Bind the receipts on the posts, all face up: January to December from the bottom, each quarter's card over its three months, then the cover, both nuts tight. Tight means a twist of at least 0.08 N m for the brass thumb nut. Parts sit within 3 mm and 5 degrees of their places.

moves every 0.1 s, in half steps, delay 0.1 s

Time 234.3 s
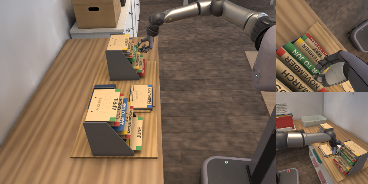C540 R491655535413548508548588496010t513528604i520550605m505551605r492533555e590602526

R472492515
hold
hold
hold
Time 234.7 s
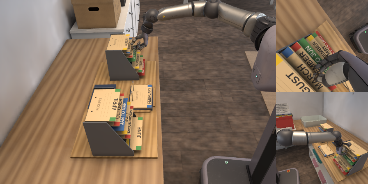C540 R485654539412547504547588498010t513528604i520550605m505551605r492533555e585603523

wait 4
R502496497
hold
hold
hold
R494498498502498501500
R486500499
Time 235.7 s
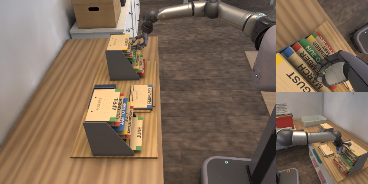C540 R485654539412547504547588498010t513528604i520550605m505551605r492533555e585603523

R478500499
R476498500
R481498499
hold
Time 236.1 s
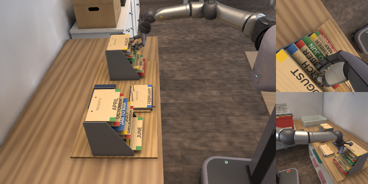C540 R482654539412547503547588499010t513528604i520550605m505551605r492533555e582603521

hold
hold
hold
Rt500503500i500497500m500496500
Rt500504500i500496500
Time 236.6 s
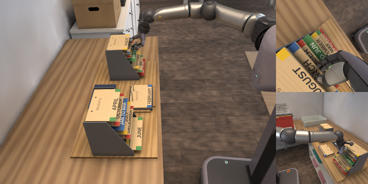C540 R481654539412547503547588499010t513528604i520550605m505551605r492533555e580604519

Ri500495500m500495500
Rt500503500i500495500m500495500
Rt500499500i500499500m500495500
Rt500507497i499497498m500497498r500500499
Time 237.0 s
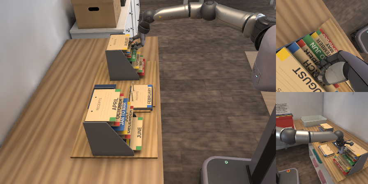C540 R481654539412547503547588499003t513530604i521546606m505546606r492533555e580604519

Rt502517494i498494497m500495496r500500498
Rt503523490i497491496m499492494r500500497
Rt502520491
Ri498489496m499490495r500500498
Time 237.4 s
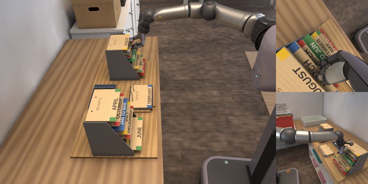C540 R481654539412547503547588499000t513533604i520546605m505546605r492534554e580604519

R504498498r500500498
R513498499499500504500t503518492m500489494r500500498
R527498497500500510500
R547498497502500518500r500500498
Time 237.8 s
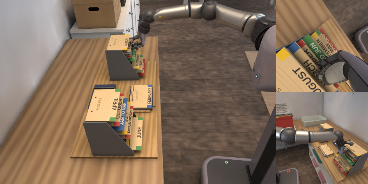C540 R481654539411546503546589499000t513534603i521545605m505545605r492534551e581604520

R568498495503500527500
R596498493501500536500
R619498489501500540500m499490495r500501498
R636500482499500536500
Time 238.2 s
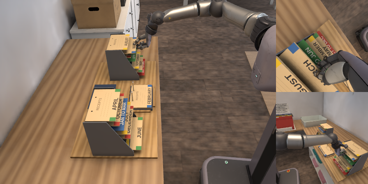C540 R490654539406535504535594500000t513533603i521545605m505545605r492534549e595604528

R640502470499500529500
R625514442499498522500
R604524414501498516500t502520491m500492496r499501499
R573538388
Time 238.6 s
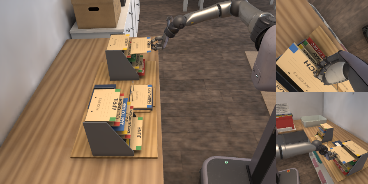C540 R511654536402518505518598499000t513533604i521544605m504544604r492535547e621607534

R550544373501498506500
R530550366499500504500
R519554364499500504500
R512554363499500504500
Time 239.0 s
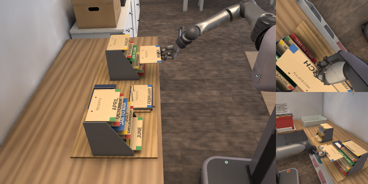C540 R521661518401514504514599500000t513533604i521544605m504544604r491535547e628609534

R508554363499500504500e414508497
R505550360499500504500e397520490
R502546361499500504500
R499536371
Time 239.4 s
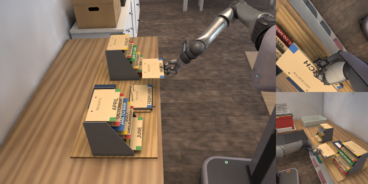C540 R523669497401512504512599500000t513533604i521544605m504544604r491535547e616610534

R496526386
R496516410
R496510430
R498506459
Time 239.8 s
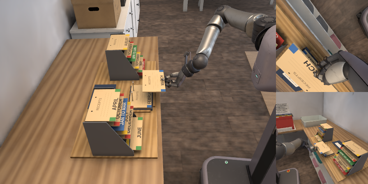C540 R523674480401511504511599500000t513533604i521544605m504544604r491535547e599614530

R499502477
hold
hold
hold
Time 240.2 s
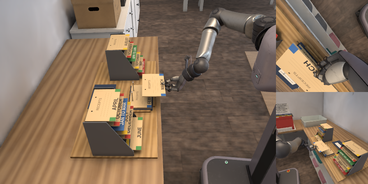C540 R523675473401511504511599500000t513533604i521544605m504544604r491535547e594616527

hold
hold
R500500500
Ri496490495m501493496r500501500
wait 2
Rr500498501
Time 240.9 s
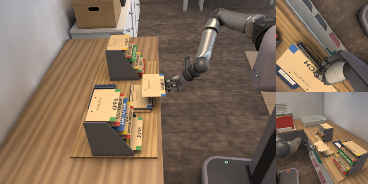C540 R523676473401511504511599500000t512533604i519544605m506544604r491536547e594616527

hold
Ri499491496r500498501
Rr500498501
hold
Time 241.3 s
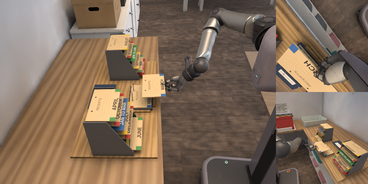C540 R523676474401511504511599500000t513533604i518544605m506544604r491534548e594616527

Rr501498501
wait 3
R476492500499502502500
R452488502499504502500
R432488502
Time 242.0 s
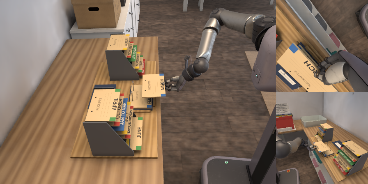C540 R522676474401511504511599499000t513533604i518544605m506544604r492532549e594616527

R427496502
R434500502
R447506501
R463506500
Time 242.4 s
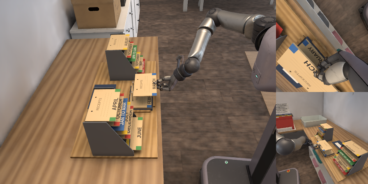C540 R512675474401510506510599499000t513533604i518544605m506544604r492532549e588615524

R476508500
R487508498
R494508498
R500510497
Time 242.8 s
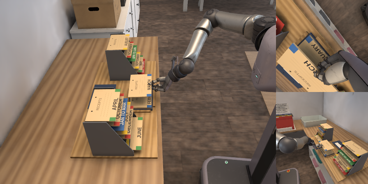C540 R506676474401510506510599499000t513533604i518544605m506544604r492532549e585615523

R501512498
hold
hold
hold
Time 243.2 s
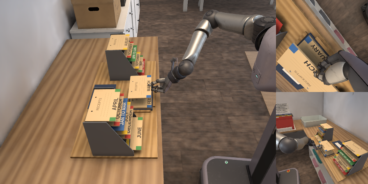C540 R506678474401510506510599499000t513533604i518544605m506544604r492532549e585616522

hold
R500510497500500493500
R500520497499500487500
R500528497500500480500
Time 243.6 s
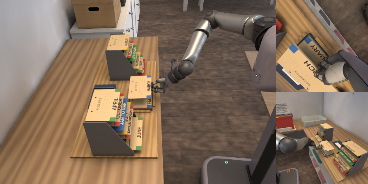C540 R506678474401511506511599499000t513533604i518544605m506544604r492532549e585616522

R498530499499500477500
R498532499499500477500
R498530499498500479500
R498522499499500484500
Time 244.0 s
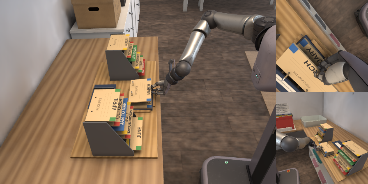C540 R506684474403522506522598499000t513533604i518544605m506544604r492532549e582615520

hold
hold
hold
hold
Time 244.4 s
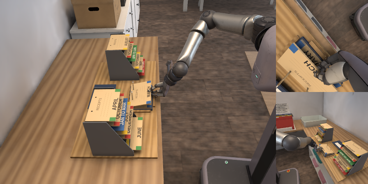C540 R506687474404528506528596498000t513533604i518544605m506544604r492532549e581615519

R504498498t502515494i499493497m499495497
R512496497t501505498i500498499m500498499
R528494495t500499500i500501500m500501500
R546492491502502504500t500498500i500502500m500502500
R552492483505506514500t500497500i500503500m500503500
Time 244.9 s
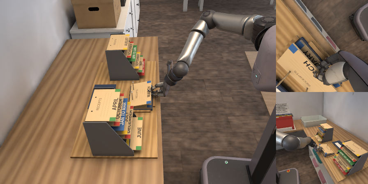C540 R507687474404528506528596498001t513532604i519545605m507545605r492532549e581615520

R545494471510508524500t500498500
R529496459514512532500i500503500m500503500r500501503
R514496446516512539500t500499500i501503500m499503500r500501504
R496486423518514540500m499502501r500501504
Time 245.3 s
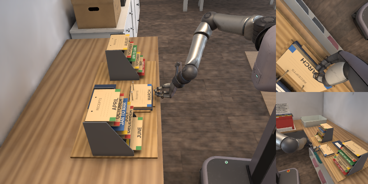C540 R514685471402519510519598501006t513529604i519548605m507549604r492532550e582618520

R484474399518514537500r500501504
R469460382517514527500t500499501
R461450373514514518500e419532383
R455444371510512507500
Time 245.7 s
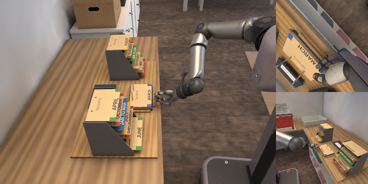C540 R512682458402498518499600510009t513528604i520550605m506551605r492533555e572626508

R452440372506510499500
R449438372500506490500
R447438375494502484500
R447442385489494475500
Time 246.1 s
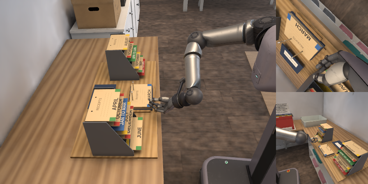C540 R505673438403495524498599514010t512528605i520550605m506551605r492533555e561628489

R446446400483488466500
R448452418479484460500
R449460434479482458500
R450466447480482459500
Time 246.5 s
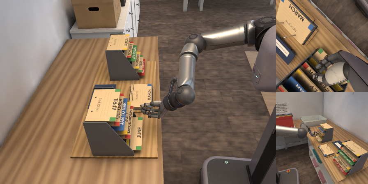C540 R497665421403513520514599508010t512528605i520550605m506551605r492533555e556624477

R449472458482484460500
R450476467484486464500
R453482476488488469500
R463488486490490476500
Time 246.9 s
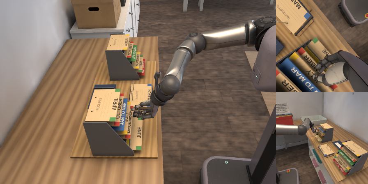C540 R489661413407536509536593500010t512528605i520550605m506551605r492533555e555620471

R474492491494494484500
R485496494497496490500
hold
hold
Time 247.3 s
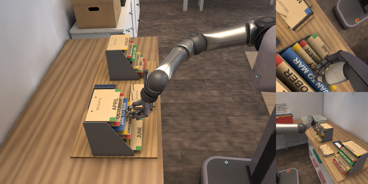C540 R484660411411546504546589498010t512528605i520550605m506551605r492533555e554618466

hold
hold
R494498501
R487498501
R480498500
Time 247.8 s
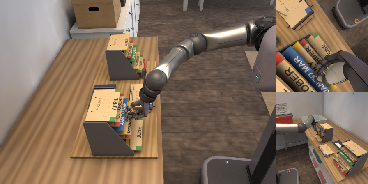C540 R483660411412547503547588498010t512528605i520550605m506551605r492533555e554618466

R477498501
R483498500
hold
hold
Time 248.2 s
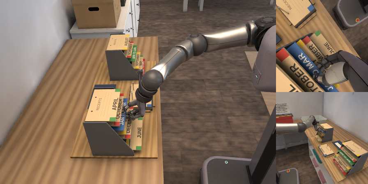C540 R479660411412547504547588499010t512528605i520550605m506551605r492533555e554617463

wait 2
Rt500506500i500497501m499495500
hold
Rt500506500i500495500m500494500
Rt500505500i500493500m500494500
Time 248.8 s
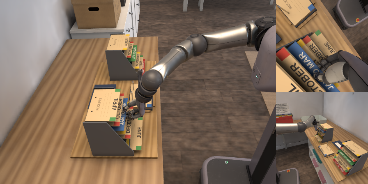C540 R479660411412547503547588499004t512532605i520549606m505547606r492533555e554617463

Rt501506498i500497499m500497498
Rt502515494i498494497m499495496r500501498
R507498500500500503500t503523489i497492495m499492494r500500497
R518498498500500507500t503523489i498490495m499490494
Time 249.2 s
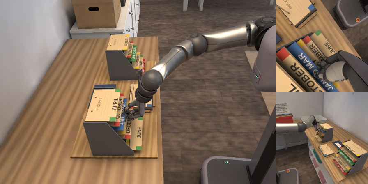C540 R479660411412547503547588499000t513534605i520546606m505545605r492534555e554617463

R536500499501500516500t503521490i498489495m499488494r500500498
R554500497501500523500r500500498
R580500496501500530500r500500498e508520560
R603500493500500537500m503488493r500500498e512522563
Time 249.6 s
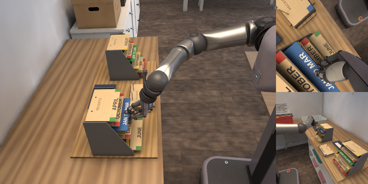C540 R483660411409541504541591499000t512536604i520546605m501545605r492534552e554618468

R625500494500500537500e513526557
R637502495501500533500r500500498
R632506516500500524500
R615514549500500517500
